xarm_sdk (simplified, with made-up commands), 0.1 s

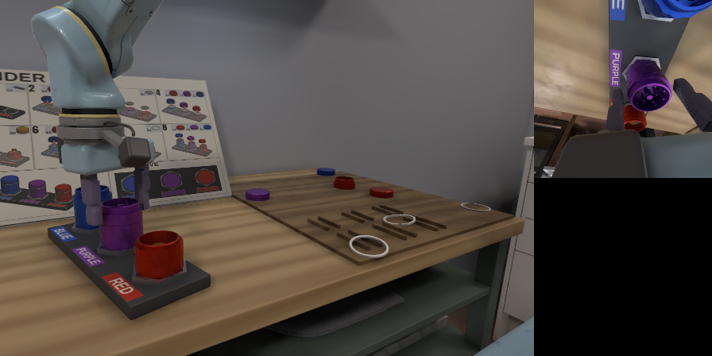R 521 392 69, 0 0 -100, 52 -85 0, 63. Base. Camera 73 430 206, 83 -51 -21, -52 -85 2
arm.set_servo_cartesian([520.7, 392.3, 69.4, -179.8, 0.0, 31.7])
arm.set_gripper_position(745)
base.move(0.0, 0.0, 0.0)

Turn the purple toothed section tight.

arm.set_servo_cartesian([512.8, 382.5, 69.4, -179.8, 0.0, 54.7])
